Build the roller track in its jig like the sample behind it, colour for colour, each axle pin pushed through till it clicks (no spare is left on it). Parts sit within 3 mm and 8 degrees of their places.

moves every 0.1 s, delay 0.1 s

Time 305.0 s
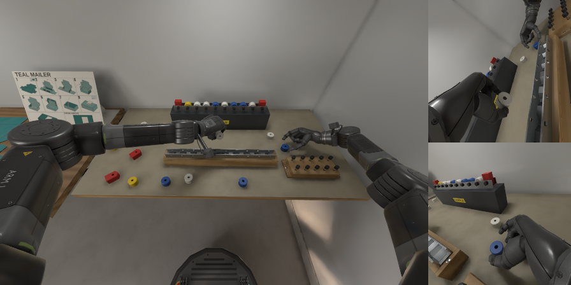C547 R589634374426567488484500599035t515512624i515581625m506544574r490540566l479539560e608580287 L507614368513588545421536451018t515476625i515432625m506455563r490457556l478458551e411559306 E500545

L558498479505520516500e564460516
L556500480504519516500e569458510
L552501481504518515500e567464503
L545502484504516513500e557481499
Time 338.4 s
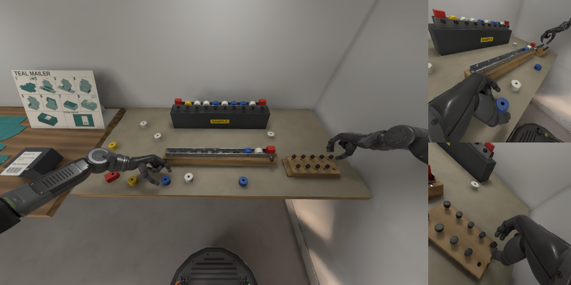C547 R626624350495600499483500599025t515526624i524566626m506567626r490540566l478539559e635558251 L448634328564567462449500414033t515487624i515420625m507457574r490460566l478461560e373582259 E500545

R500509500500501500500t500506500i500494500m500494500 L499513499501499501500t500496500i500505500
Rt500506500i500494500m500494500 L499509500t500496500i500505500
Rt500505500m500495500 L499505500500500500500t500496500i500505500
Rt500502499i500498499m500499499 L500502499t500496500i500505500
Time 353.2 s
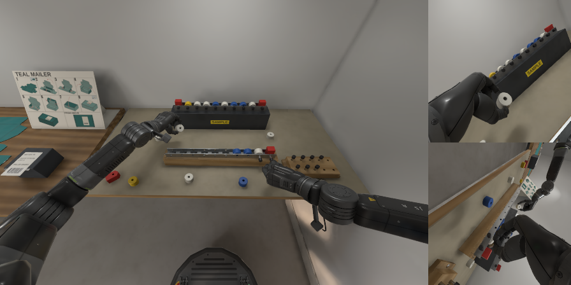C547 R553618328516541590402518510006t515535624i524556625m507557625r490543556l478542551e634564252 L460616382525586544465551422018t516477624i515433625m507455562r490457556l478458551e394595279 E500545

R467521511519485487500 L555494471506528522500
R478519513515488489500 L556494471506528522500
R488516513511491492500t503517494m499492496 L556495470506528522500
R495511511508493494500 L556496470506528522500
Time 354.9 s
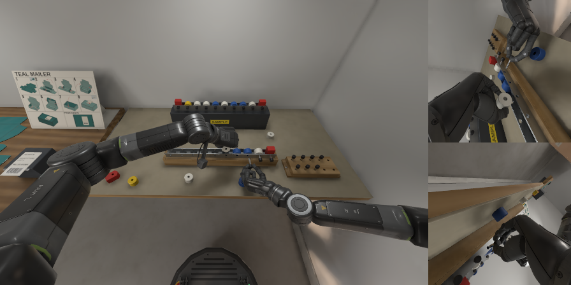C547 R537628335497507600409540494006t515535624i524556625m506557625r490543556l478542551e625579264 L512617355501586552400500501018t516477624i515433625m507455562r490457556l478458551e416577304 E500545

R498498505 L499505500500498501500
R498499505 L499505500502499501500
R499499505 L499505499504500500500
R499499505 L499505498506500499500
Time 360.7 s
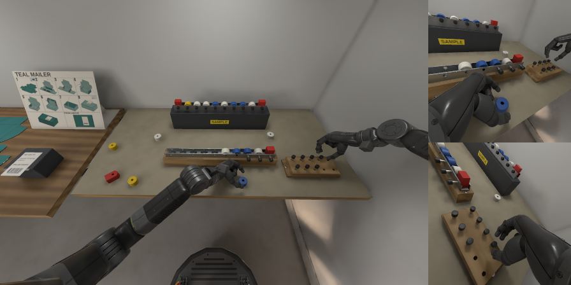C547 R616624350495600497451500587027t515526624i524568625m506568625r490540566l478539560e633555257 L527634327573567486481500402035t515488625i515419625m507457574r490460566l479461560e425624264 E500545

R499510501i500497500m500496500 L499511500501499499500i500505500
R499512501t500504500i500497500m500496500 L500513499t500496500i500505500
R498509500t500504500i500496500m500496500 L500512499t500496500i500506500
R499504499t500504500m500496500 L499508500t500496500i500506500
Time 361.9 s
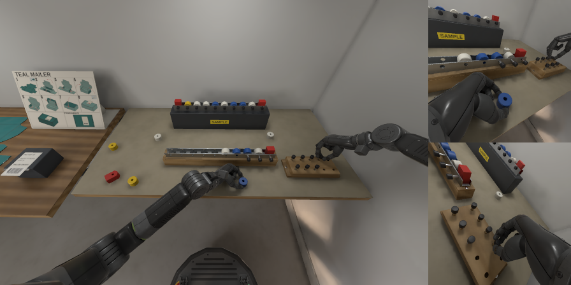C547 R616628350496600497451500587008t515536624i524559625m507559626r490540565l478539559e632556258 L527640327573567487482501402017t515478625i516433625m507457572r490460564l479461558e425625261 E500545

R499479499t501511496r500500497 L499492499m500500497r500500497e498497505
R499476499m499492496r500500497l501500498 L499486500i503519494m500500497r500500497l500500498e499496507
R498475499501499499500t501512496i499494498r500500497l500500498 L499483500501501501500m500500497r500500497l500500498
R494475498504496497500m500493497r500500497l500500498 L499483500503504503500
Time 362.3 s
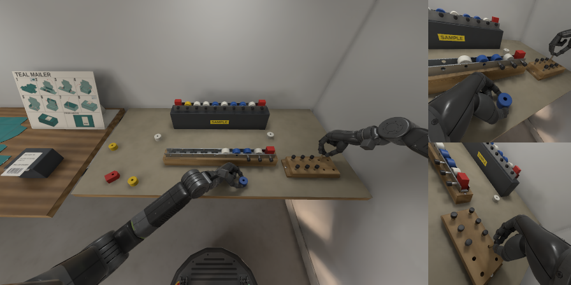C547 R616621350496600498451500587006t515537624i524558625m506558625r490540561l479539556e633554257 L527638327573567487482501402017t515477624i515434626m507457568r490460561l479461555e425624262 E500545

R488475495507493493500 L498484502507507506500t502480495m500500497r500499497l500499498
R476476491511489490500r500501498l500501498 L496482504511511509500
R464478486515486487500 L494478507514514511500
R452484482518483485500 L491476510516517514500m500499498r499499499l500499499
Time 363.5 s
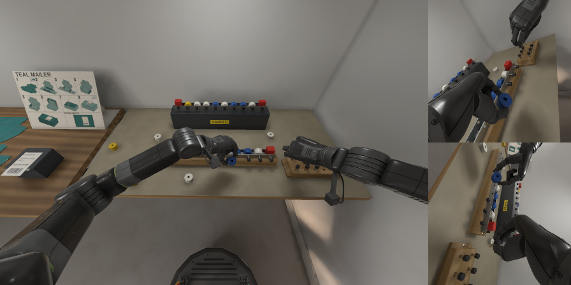C547 R571609336527572563409498542006t515537624i524558625m506558625r490543555l478541551e636554246 L515617340527596507423526442018t515477624i515434625m507455563r490457556l478458551e413596292 E500545

R442514486521480482500 L481491519520520517500
R444516489521481483500e482532539 L480493519520520517500
R446519491521481483500t501513495i498493497m500492496e478534539 L480497518519519516500
R449521495521481483500t501514495 L482502516518518514500
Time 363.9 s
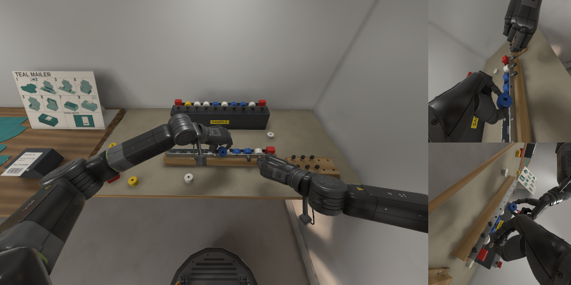C547 R548614332521545587402512518006t515537624i524558625m506558625r490543555l478541551e631565260 L507614349510595528406518472018t515477624i515434625m507455563r490457556l478458551e409585297 E500545

R453522498519483484500t501515495i498493497m499491496 L485507513516516513500
R462522504516485486500t501516494i498492497 L490510507512513510500
R472521508514487489500 L495510503509510508500
R485518511510490491500t500514495i499493497m500492496 L498507501506505505500
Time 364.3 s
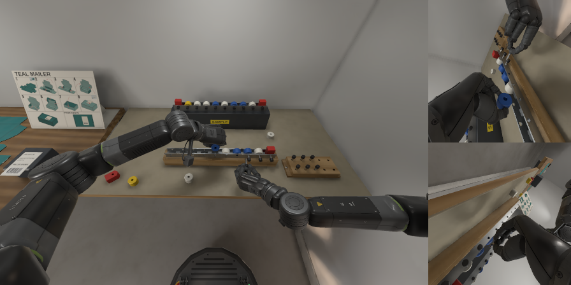C547 R529622331506518598405531500006t515537624i523558625m506557625r490543555l478541551e621578272 L501615355502588547400504496018t515477624i515434625m507455563r490457556l478458551e407581298 E500545

R492514510507493494500t500510497i499495498m500494497 L500503499503502502500
R497508507504496496500 L500499499
hold
L499498499
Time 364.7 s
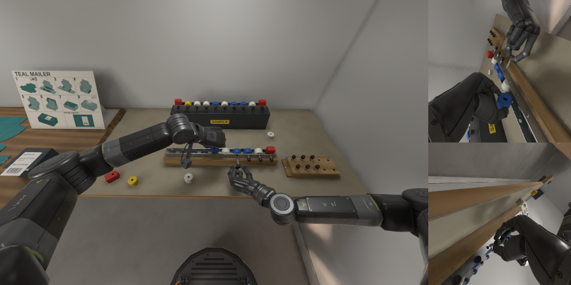C547 R525628335497507600409540495006t515536624i523558624m506557625r490543555l478541551e617582275 L500618355500586552400500501018t515477624i515434625m507455563r490457556l478458551e407581298 E500545

hold
hold
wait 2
R500498500 L500501499499499500500
R501497502 L500503498
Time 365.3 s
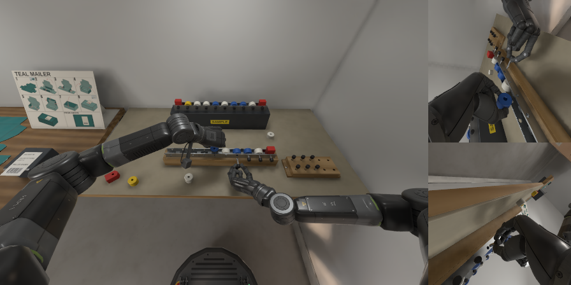C547 R525628336497506600409541494006t515536624i523558624m506557625r490543555l478541551e617582275 L500617355500586552400500501018t515477624i515434625m507455563r490457556l478458551e407581298 E500545

R501497504 L501505499501499500500
R501498505 L500505500
R500499505 L500505499504500500500
R499499505 L499505498506500500500
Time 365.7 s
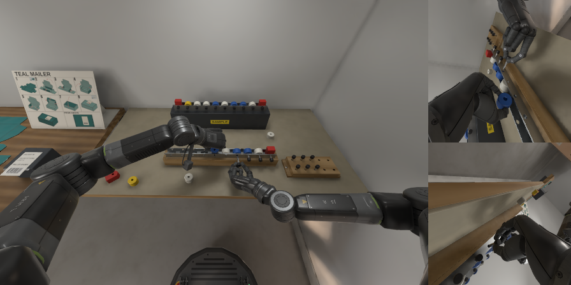C547 R525627337497506600409541494006t515536624i523558624m506557625r490543555l478541551e617581275 L501620355500585552400500499018t515477624i515434625m507455563r490457556l478458551e408582298 E500545

R499499504t499511497e498497504 L499506496508500500500
R499499504 L499505496508500500500
R499499504 L500505496507500500500
R499499504 L499506497506500500500
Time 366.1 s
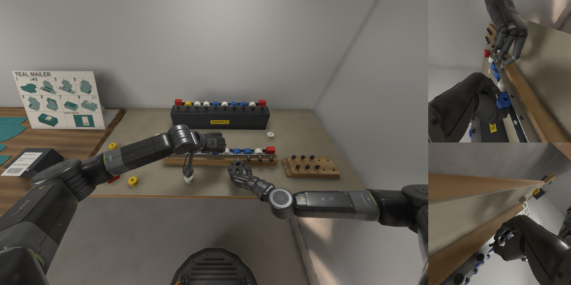C547 R525628340497506600409541494007t515536624i523558624m506557625r490543555l478541551e617581276 L501622355500580560400500500018t515477624i515434625m507455563r490457556l478458551e407585295 E500545

R500499504 L500506497505500500500
R500499504 L500506497504500500500
R500499503t499512495 L500505497503500500500
R499499504 L499504498502500500500
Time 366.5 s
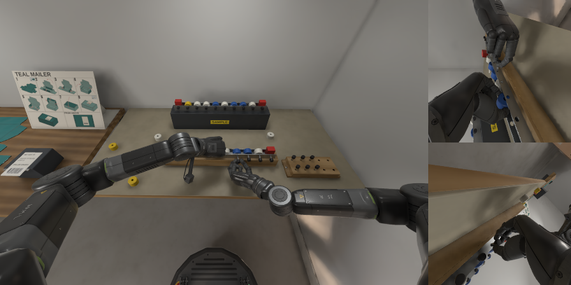C547 R525628342497506600409541494007t515536624i523558624m506557625r490543555l478541551e617581277 L501625354499576565400500499018t515477624i515434625m507455563r490457556l478458551e406588293 E500545

R499499504
R500499505
R501499506t500514496i499493498m500492497 L500499499
R501499507t501516495i499492498m500491496
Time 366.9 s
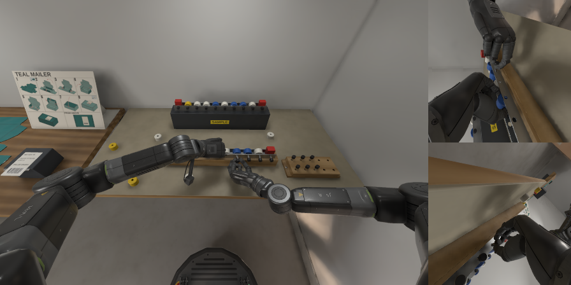C547 R525628343496507600409540494006t514537623i523558624m506558625r490543555l478541551e616581278 L500626354499575566400500499018t515477624i515434625m507455563r490457556l478458551e406590293 E500545

hold
hold
hold
hold
hold
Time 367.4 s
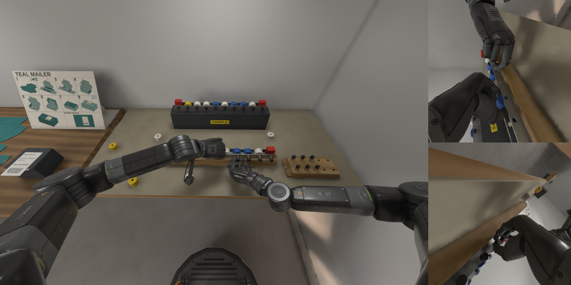C547 R525628344497507600409540494006t514537624i523558625m506558625r490543555l478541551e616580278 L501626354499575566400500499018t514477624i515434625m507455563r490457556l478458551e406590293 E500545

hold
hold
L500499499
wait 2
R500499500t501510497i499495498m500495498 L500500499t502488497i502511497
R500499498t500502500i500499500m500499500 Lt500498500i500502500
Rt500499500i500501500m500501500 Lt500501500i500499500
Rt500499500i500502500m500501500 Lt500501500i500498500
R500499498t500498500i500502500m500502500 L500496500t500501500i500497500
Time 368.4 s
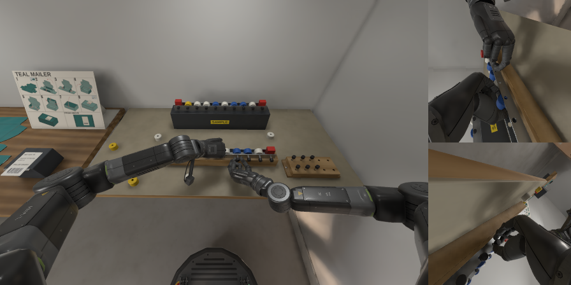C547 R525628344497506600409541494008t514535625i524559625m506559625r490543555l478541551e616581278 L501626354500575566400500499020t514480625i515433626m507455563r490457556l478458551e406590293 E500545

R500499496t500498500i500502500m500503500 L500492499t500501500
R500499492t500493500i500508500m500508500r500498502l500499501 L500485500t500506500i500490500m500501503r500502502l500501502
R500499487t500492500r500499503l500499503 L499481500500499499500t501509500i500487500m500501506r500501504l500501503
R499499483i500505500r500498507l501497504 L495479502498497497500t501506500i500490500m499500506r500503505l501503504
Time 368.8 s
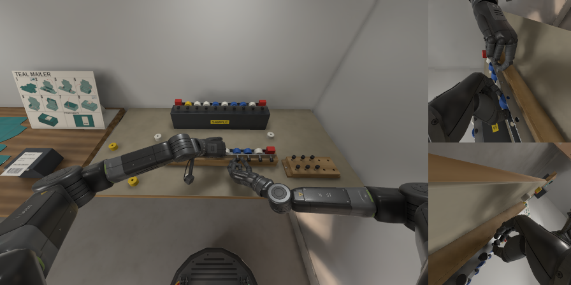C547 R525628343497506600409541494016t514532624i524563625m506563625r490543556l478541551e616581277 L501623354500575566400500500025t514482625i515429626m507455564r490458556l478459551e406589293 E500545

R500499481499501501500t501497500l501499505 L490481504494493493500m499500506r500501506l501501505
R503497481496503503500r500499503 L480483510490489489500m500501505r500500504
R509495482492506506500r500500502l500500502 L470488514488485485500m500501504r500499503l500500503
R520492485488510509500r500500502l500500502e514487487 L461492519486482482500r500500502
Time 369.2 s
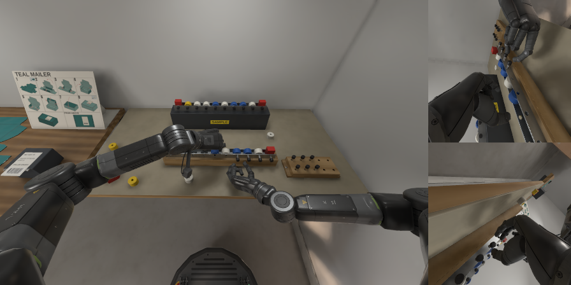C547 R526628336498509600408539495027t515526624i524568625m506568625r490540563l479539557e618581275 L497616356501580560401508491036t515488625i515419626m506456572r490459563l479461557e403586293 E500545

R531490488484513512500r500500502 L455495522484480480500r500500502l500500502
R541488493480516514500r500500502l501500502 L453497523482480480500
R547487497477518516500 L452500523482479479500r500500501
R551487500476519517500r500500501 L452503523482479479500
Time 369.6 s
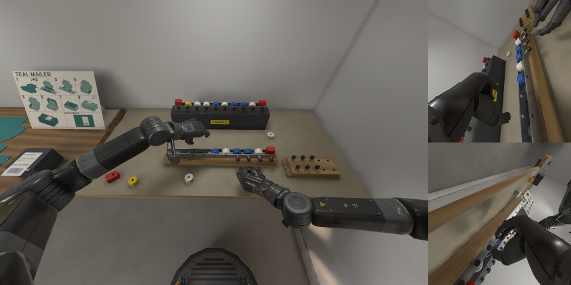C547 R538626331511530595403525504027t515526624i524568625m506568625r490540565l479539559e625575267 L481615364509590543412528462036t515488625i515419626m506457574r490459565l478461559e395586287 E500545

R552488503476519517500 L452505523483479479500e485499487
R551488505477519517500 L453506522483479480500
R550489506477519517500 L454507522483479481500
R547490506478517516500 L457508520484481482500
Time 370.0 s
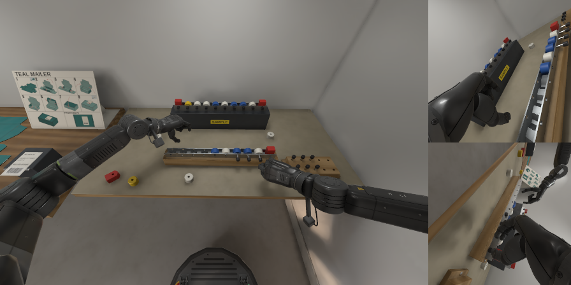C547 R558622331523562575403506524027t515526624i524568625m506568625r490540566l479539559e634561254 L463616372526593526437537432036t515488625i515419626m506457574r490459566l478461560e389585281 E500545

R544492506480516514500 L461509518486483483500
R541493506481515514500 L463509517487483484500
R541494506481515514500 L463510517487483484500
R543495507480516514500 L463512517486483483500
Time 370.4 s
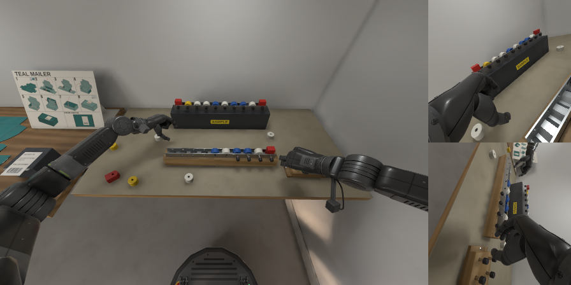C547 R576620333522584550410497544027t515526624i524568625m506568625r490540566l479539559e636554245 L448620379543589515465533412036t515488625i515419626m506457574r490459566l478461560e388587279 E500545

R545497508479516515500 L461514517485482482500
R547499509478517516500 L459516518484481482500
R544501509480516515500e500497510 L462518516485482483500
R538504508482514513500e498497514 L469519514487484485500
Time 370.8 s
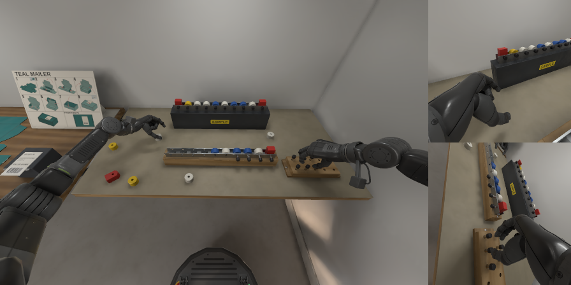C547 R594619336511597520424496564027t515526624i524568625m506568625r490540566l479539559e637553243 L433625386561578511494518402036t515488625i515419626m506457574r490459566l478461560e391589280 E500545

R527507506486511510500 L478518509490487488500
R517510503490508508500 L486516505492490491500
R508509500494505504500 L493510502496494495500
hold
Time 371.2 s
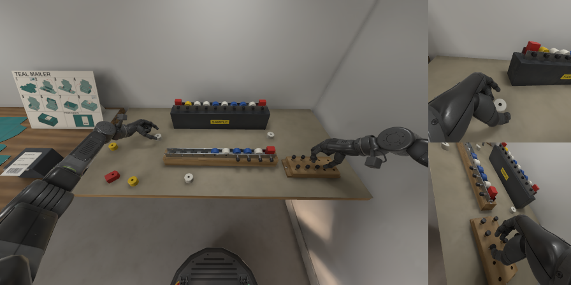C547 R605622337497600499435499576027t515526624i524568625m506568625r490540566l479539559e636552248 L424632390572568512514502401036t515488625i515419626m506457574r490459566l478461560e395591283 E500545

hold
R499498499500500500500 L499499499500500500500
hold
hold
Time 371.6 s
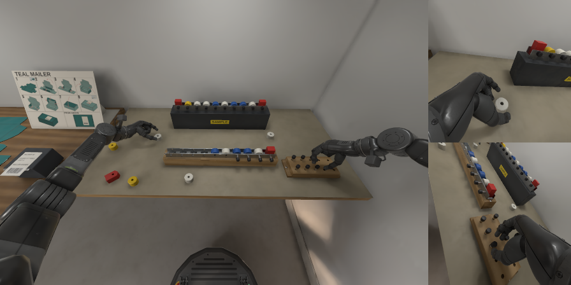C547 R606624337496600497437500578027t515526624i524568625m506568625r490540566l479539559e635553249 L423633391573567513517500401036t515488625i515419626m506457574r490459566l478461560e395591284 E500545

R499505500t500505500i500496500m500495500 L500505499t500496500i500504500
R498511500i500495500 L500511499t500495500i500505500
R499512500500499500500t500505500i500495500m500495500 L500515499500501500500i500505500
R499509500t500504500i500495500m500495500 L500513499t500496500i500506500
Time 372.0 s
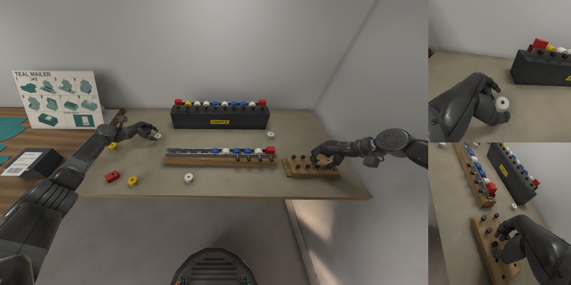C547 R606626338496600496437500577020t515529624i524565625m506564625r490540566l479539559e635553250 L423635391573567513517500401031t515485625i515422626m506457574r490459566l478461560e397592284 E500545

Rt500504500i500495500m500495500 L499509499t500496500i500506500
Rt500504500i500495500m500495500 L499505499t500496500i500506500
Rt500505500i500495500m500496500 Lt500495500i500506500
Rt500503499i499499500m500498499 Lt500495500i500506500
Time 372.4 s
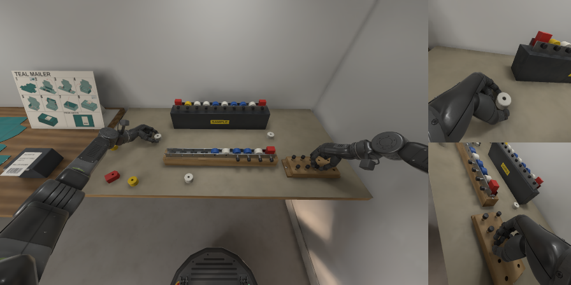C547 R606628338496600496436500577010t515534625i524559625m506559626r490540566l479539559e635554251 L423640391573567512516500401023t515481625i515428626m506457574r490459566l478461560e399593285 E500545

R500499499t501510496i499496498m500496497r500500498l500500498 Lt500495500i500506500
Rt501517494i498493497m500493496r500500497 Lt500496499i501506499
R499495499t501518494i499492497m500492496r500500497l501500497 Lt501489497i502512496m500500498r500500498l501500498
R499489499t501517494i498492497m499491496r500500497 Lt501481495i502518494m500500497r500500497
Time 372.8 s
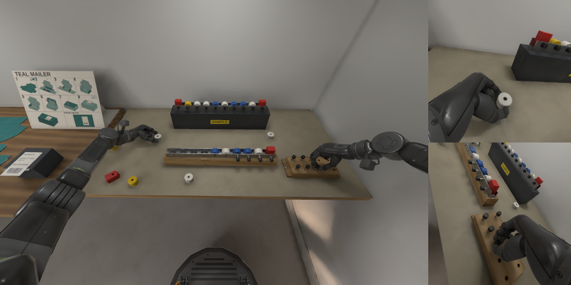C547 R606628338496600496436500577007t516536624i524557625m506558625r490540564l479539558e635554251 L423640391573567512516500401019t515478625i515432626m506457574r490459566l478461560e399593285 E500545

R499483499r500500497l501501497 L500496499t501480495i502518494m500500497r500500497l501500497
R500480499r500500497 L500492499t502480495m500500497r500500497
R499477499i499491497r500500497l500500498 L499487499t502480495m500500497r500500497l501500498
R498475499501500500500r500501497l500500498 L499484499m500500497r500500497l500500498
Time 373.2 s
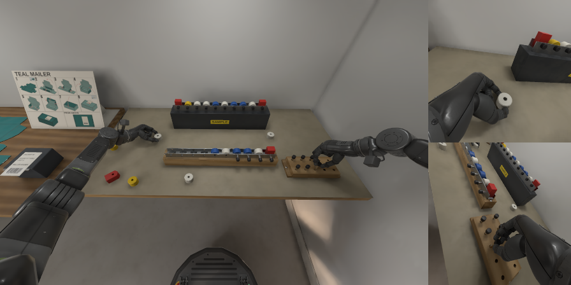C547 R606623338496600497436500577006t515536624i523557625m506557625r490540560l479540555e635553249 L424639391573567512516500401017t515477624i515434625m506456570r490459562l479461556e399593285 E500545

R492476497504497497500 L502481498503503503500m500500497r500500497l500500498e489491497
R485480495508494494500 L506480496506508506500
R472484492512490491500r499501498l500501499 L512479492509512510500m500500497r500499497l500499498
R461488490515488489500 L519478489510515512500
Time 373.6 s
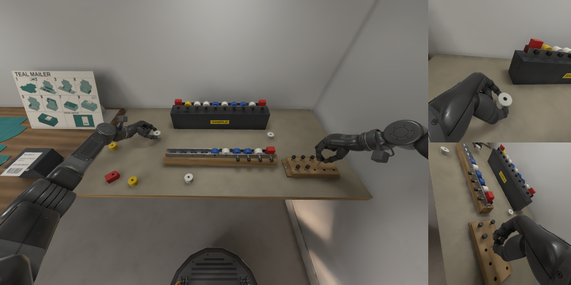C547 R604615337500600502433499574005t515536624i524557625m505557625r491541558l479540553e636552246 L424633390571569511511504401017t515477624i515434625m506456567r490460559l479461554e395590284 E500545

R451492488518486487500 L527477485513518515500
R445496486520484486500r500501499l500501499 L533477483515521517500m500499498r499499499l500499499
R443499486521483485500 L536480480515522517500
R443501487522483485500 L537481480515522517500
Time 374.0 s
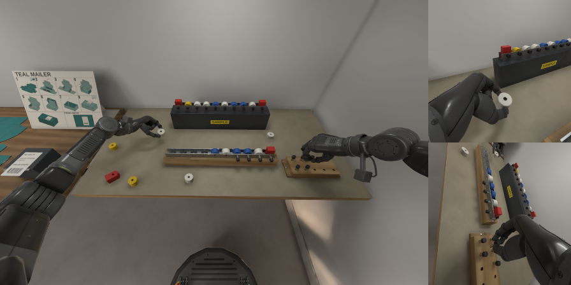C547 R587612334514596526420496560005t515536624i524557625m505557625r490542556l478541551e637552242 L434625385558581509486521403017t515477624i515434625m506456564r490458557l478459552e391588281 E500545

R444503489521483485500 L537483480515522517500
R444505489521483485500 L538485479515522518500
R444506491522483485500 L538487479515522518500
R444507492523483485500 L539488478515522518500
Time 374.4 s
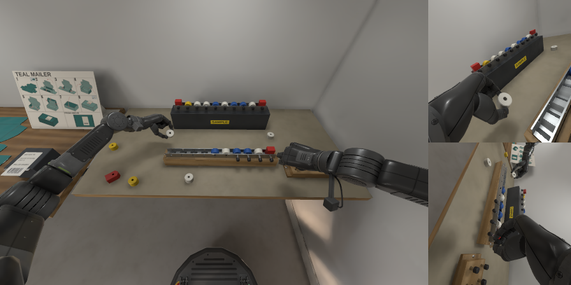C547 R565613331523580556408499539005t515536624i524557625m505557625r490543556l478542551e636554249 L448619377540591511452531418018t515477624i515434625m506455563r490458557l478459552e389587281 E500545

R443508493523483485500 L541489477515523518500e502493507
R444510494523483484500e475532549 L541490477516523518500e503492509
R445512496522483484500 L540492477516523517500
R445514498523483484500 L541493476516523518500
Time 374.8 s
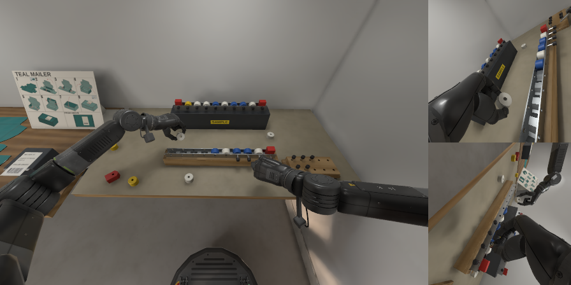C547 R542615329521554581402510518005t515536624i524557625m505557625r490543556l478542551e628564266 L463615369521595522422530445018t515477624i515434625m506455563r490458557l478459552e390584283 E500545

R449516501521484485500 L540495476515522518500
R453518504520484486500e465530530 L540498476515522517500
R463519508517486488500e470521523 L536502478514520516500
R472519511515488490500 L531506481512518514500
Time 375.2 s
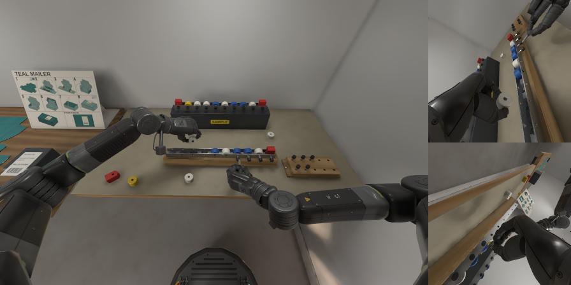C547 R521621329509525596404528502005t515536624i524557625m505557625r490543556l478542551e614578281 L479613361507592538404517477018t515477624i515434625m506455563r490458557l478459552e394583288 E500545

R484516513511491492500 L522508487509514511500
R492514512508493494500 L514511491507510508500
R497508508505496496500 L506508495504506505500
hold
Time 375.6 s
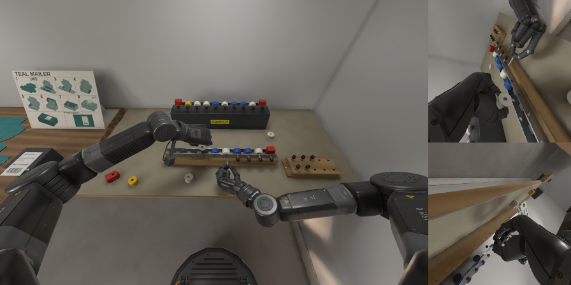C547 R513627335498508600408539495005t515536624i524557625m505557625r490543556l478542551e607583286 L488616356501587550400502499018t515477624i515434625m506455563r490458557l478459552e399583292 E500545

hold
hold
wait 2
L500499499
R501499501i497491496m500492497 L500501499499499500500
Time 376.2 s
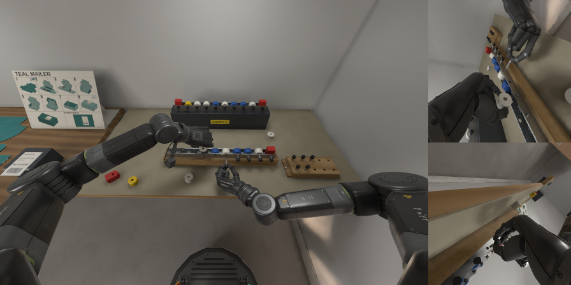C547 R513628335497506600409541495005t515536624i524557625m505557625r490543556l478542551e607583286 L488617355501586551400500501018t515477624i515434625m506455563r490458557l478459552e400583292 E500545

R502499503 L501503500498498501500
R502499505 L502504500
R501499505 L501504501501499500500
R500499505 L500505500504500500500
